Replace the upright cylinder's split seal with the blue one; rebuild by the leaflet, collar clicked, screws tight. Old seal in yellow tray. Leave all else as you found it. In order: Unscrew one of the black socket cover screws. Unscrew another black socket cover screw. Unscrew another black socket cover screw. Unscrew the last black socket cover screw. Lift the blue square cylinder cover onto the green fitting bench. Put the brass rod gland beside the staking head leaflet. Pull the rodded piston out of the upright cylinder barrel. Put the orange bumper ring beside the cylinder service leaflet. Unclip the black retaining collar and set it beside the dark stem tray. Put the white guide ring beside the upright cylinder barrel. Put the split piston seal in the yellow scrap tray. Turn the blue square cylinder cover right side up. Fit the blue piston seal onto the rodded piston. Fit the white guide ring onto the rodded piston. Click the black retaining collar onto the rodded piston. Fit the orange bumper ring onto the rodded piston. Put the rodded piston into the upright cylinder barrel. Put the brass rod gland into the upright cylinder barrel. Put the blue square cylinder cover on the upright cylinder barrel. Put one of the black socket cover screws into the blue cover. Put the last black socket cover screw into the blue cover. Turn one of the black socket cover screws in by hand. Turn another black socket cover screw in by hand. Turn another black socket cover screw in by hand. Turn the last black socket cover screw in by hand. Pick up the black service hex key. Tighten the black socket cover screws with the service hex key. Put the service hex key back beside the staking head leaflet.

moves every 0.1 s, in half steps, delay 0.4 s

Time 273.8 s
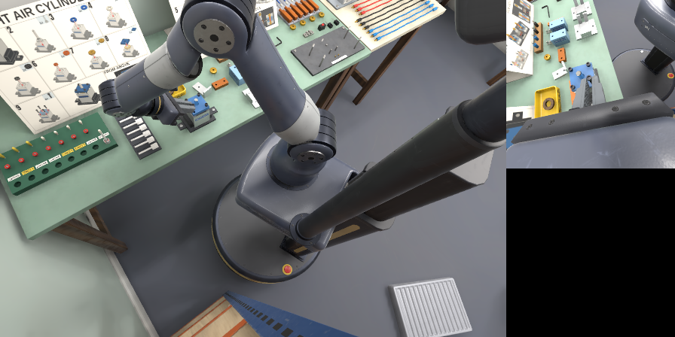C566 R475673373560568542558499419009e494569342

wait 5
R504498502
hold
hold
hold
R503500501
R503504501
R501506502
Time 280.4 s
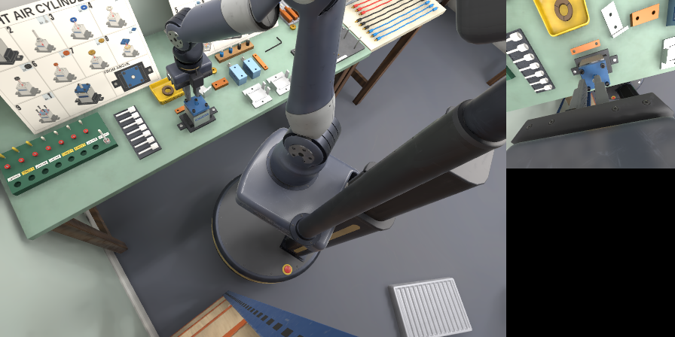C566 R475672382499600500582500558017e526553351

R483518504502420499500
R486534504500428500500
R492540503500452500500
R496538500500476500495
R500522500500490500500
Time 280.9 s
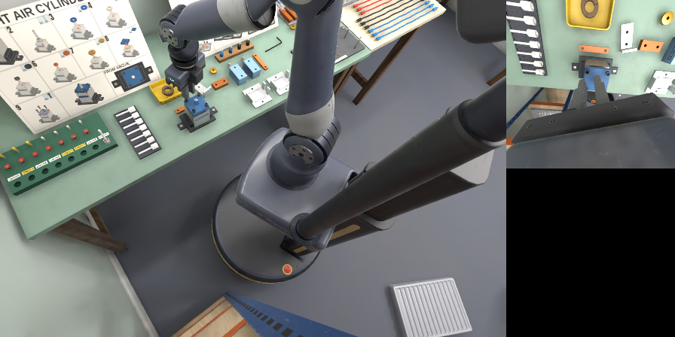C566 R471672382500600500540500592017e523554352

R503506501500498500500
R503500501
hold
hold
hold
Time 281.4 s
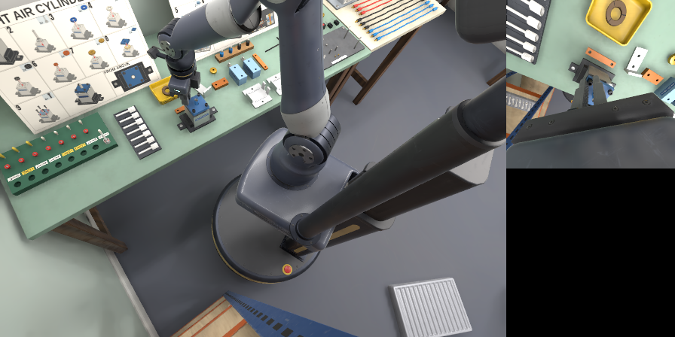C566 R470680383500600500517500599012e518557355

R491498508
R483498511
R484498501
R495498492
R517500486501498502500
R536500489
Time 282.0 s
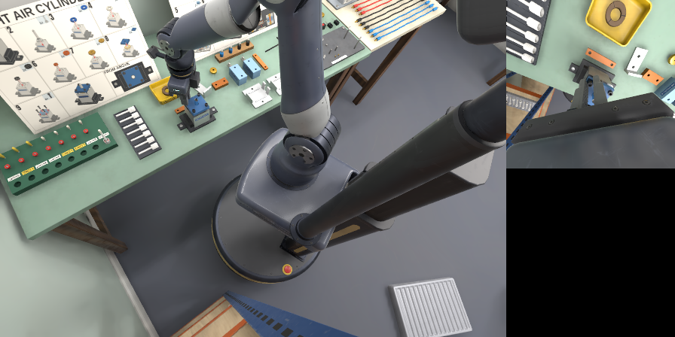C566 R468680383501600499517501599013e517558355

R533498500
R517498511
R486498516
R465500513
R469500503
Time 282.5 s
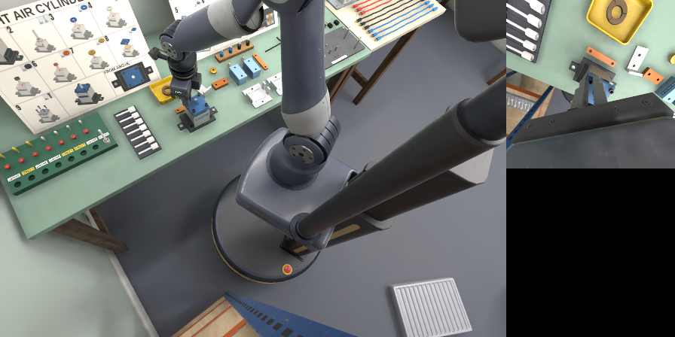C566 R472680382500600500516500599012e519556354

R487500492
R517500486
R537500490
R533498500
R515498512
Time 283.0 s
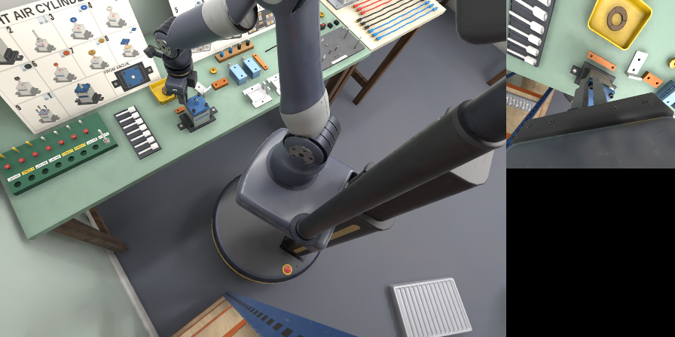C566 R467680383500600500516500599012e517557355

R486500516
R465500513
R467500505
R487500492
R516500487
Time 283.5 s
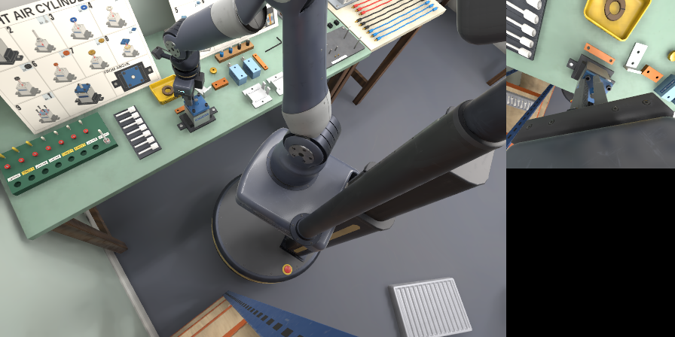C566 R472680383500600499516501599013e519556355

R534498490
R533498500
R515498512
R486498516
R465498513
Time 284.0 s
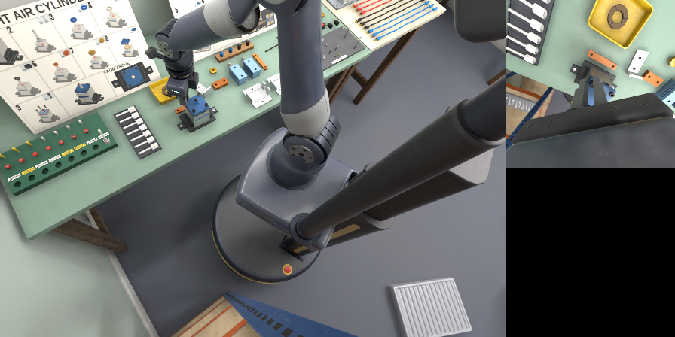C566 R471680382499600500516500599012e519556354

R469500503
R487500492
R516498487
R534498490
R533498500
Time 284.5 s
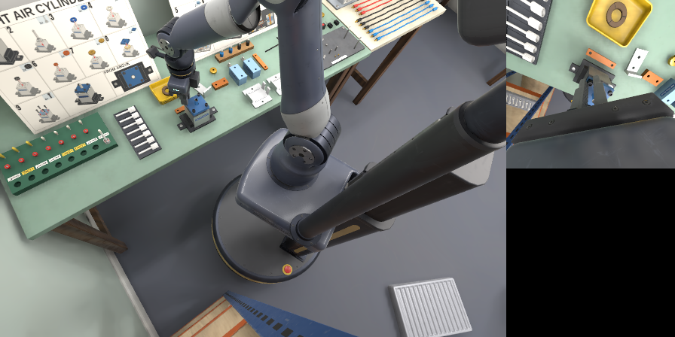C566 R468680383500600499516500599012e517557355

R515500512
R486500516
R465500513
R469498503
R487498492
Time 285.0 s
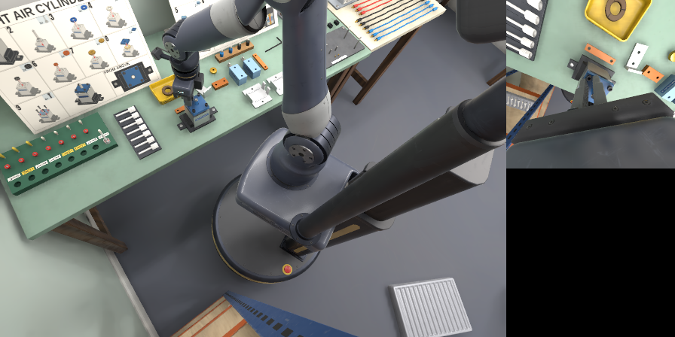C566 R472680383500600500516500599013e519556354

R517500486
R537500490
R533500500
R513498513
R484498515
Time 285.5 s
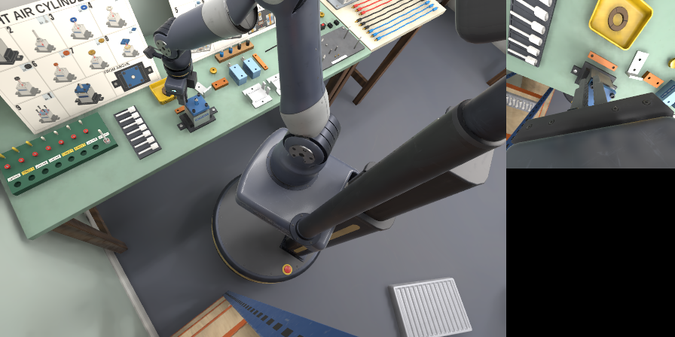C566 R469680382500600500516500599013e517557355

R465498513
R469498503
R489498490
R516500487
R535500492
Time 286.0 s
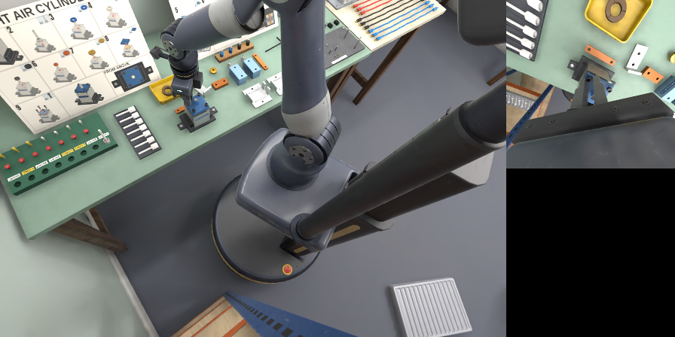C566 R469680383500600499516501599013e517557355

R533500500
R515498512
R486498516
R465498513
R467498505
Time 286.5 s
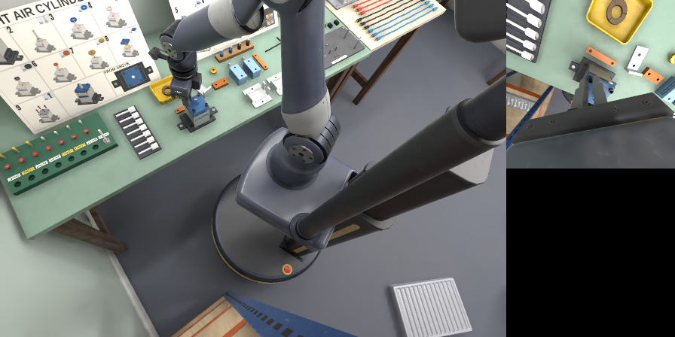C566 R472680382499600500516500599012e519556354

R486498493
R516500487
R536500489
R533500500
R515500512
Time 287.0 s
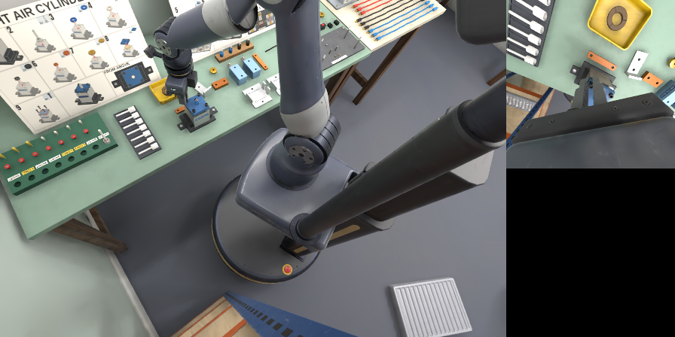C566 R467680383500600500516500599012e517557355

R486498516
R465498513
R469498503
R487500492
R516500487
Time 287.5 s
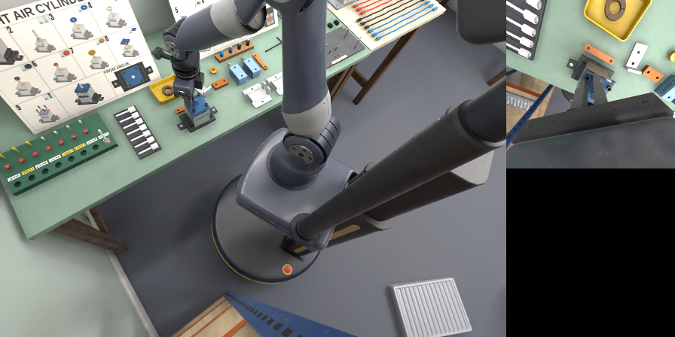C566 R472680383500600499516501599013e519557355

R534498490
R530498495
R514494503
R505480504
R503464498500502500505
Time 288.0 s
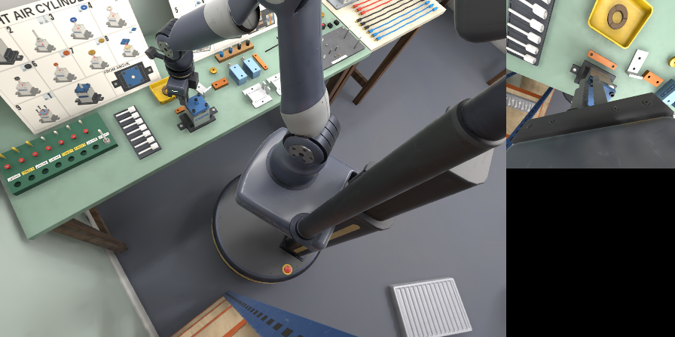C566 R471680382499600501516500599012e519556354

R511456481
R518458465500500500500
R520494461
R517532467
R510546482
